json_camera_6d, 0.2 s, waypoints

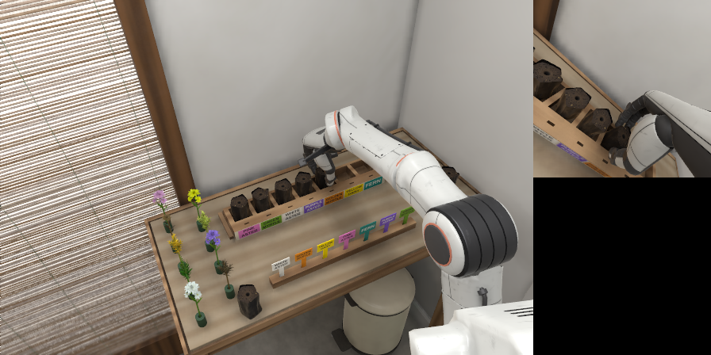R 165 -12 1221, 23 66 71, -39 -60 69, 42, tips 22 33 177, 34 97 178, 9 96 178, -14 61 80, -31 59 72. Base. Camera 918, -8 -72 -68
{"arm": {"position": [0.165, -0.012, 1.221], "rotation": [-0.890, 0.440, -0.119, -0.391, -0.604, 0.695], "gripper": 0.042, "thumb": [0.022, 0.033, 0.177], "index": [0.034, 0.097, 0.178], "middle": [0.009, 0.096, 0.178], "ring": [-0.014, 0.061, 0.080], "little": [-0.031, 0.059, 0.072]}, "base": [0.000, 0.000, 0.000]}

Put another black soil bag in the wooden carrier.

{"arm": {"position": [0.165, -0.010, 1.223], "rotation": [-0.890, 0.439, -0.119, -0.391, -0.605, 0.694], "gripper": 0.027, "thumb": [0.022, 0.039, 0.176], "index": [0.033, 0.094, 0.178], "middle": [0.009, 0.093, 0.177], "ring": [-0.014, 0.061, 0.080], "little": [-0.031, 0.059, 0.072]}, "base": [0.000, 0.000, 0.000]}
